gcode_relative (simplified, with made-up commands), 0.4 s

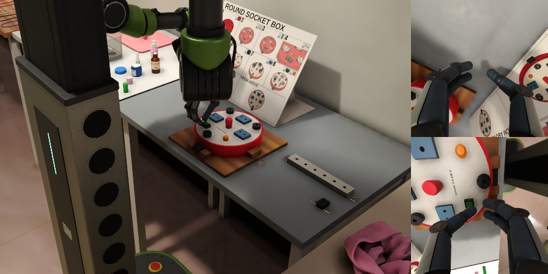R 288 43 90, -14 0 -99, -99 -1 14, 10, tips 0 -14 143, 12 14 145, -12 14 145. L 456 239 68, -20 -7 -98, 92 34 -21, 26, tips 0 22 145, 12 -21 147, -12 -21 147. Base. Camera -493 -922 836, 53 65 -55, 77 -63 1

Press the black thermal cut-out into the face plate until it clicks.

T1 G91 G1 X0.6 Y-0.4 Z-8.8 A0.0 B0.0 C0.0 S19.8
T1 M100 (middle) 0.0 2.1 0.5
T2 G91 G1 X-0.2 Y-0.3 Z0.2
